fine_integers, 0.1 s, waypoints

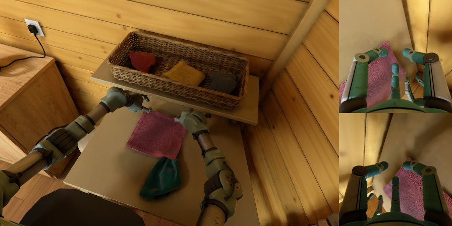R 752 -130 56, 63 23 -74, -77 9 -63, 38, tips 0 -27 146, 23 14 147, -24 14 147. L 752 86 55, 58 -34 -74, 81 11 58, 38, tips 0 27 146, 23 -14 146, -23 -13 146. Base. Camera 118 -174 874, 60 13 -79, 29 -95 7
75194,-13009,5556,-17233,17317,-4015,3830,0,-2693,14631,2346,1373,14669,-2358,1382,14679,75160,8607,5519,17140,17050,2387,3750,0,2690,14649,2330,-1359,14628,-2274,-1338,14635,0,0,0

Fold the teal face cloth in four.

74828,-13022,7060,-17245,17321,-4000,3795,0,-2643,14573,2310,1376,14622,-2370,1399,14608,74839,8626,7021,17139,17061,2371,3794,0,2726,14649,2366,-1367,14639,-2301,-1365,14646,20,-2,-3
